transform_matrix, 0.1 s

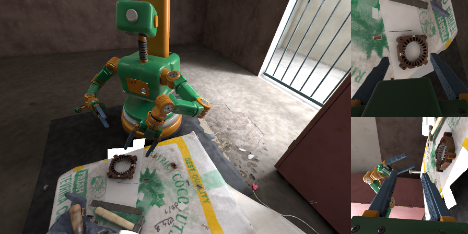R 352 -49 137, 49 87 1, 0 1 -100, 46. L 436 183 141, 37 -34 -86, 32 -83 47, 80. Camera 753 448 661, -71 -26 -65, -38 92 5
right matrix: 0.873 0.003 0.487 0.352 -0.487 0.009 0.873 -0.049 -0.002 -1.000 0.009 0.137; gripper: 0.046
left matrix: 0.871 0.317 0.375 0.436 0.448 -0.825 -0.344 0.183 0.200 0.467 -0.861 0.141; gripper: 0.080

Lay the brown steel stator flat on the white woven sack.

done
